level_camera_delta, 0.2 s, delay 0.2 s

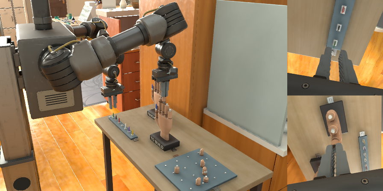R 92 493 1190, 0 100 0, -86 0 -51, 5. L -177 663 1425, 0 100 0, -86 0 -51, 15. Base. Camera 749, 0 39 92, 100 1 0

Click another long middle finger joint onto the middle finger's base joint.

R500519500500500500495 L500500500 B500500500
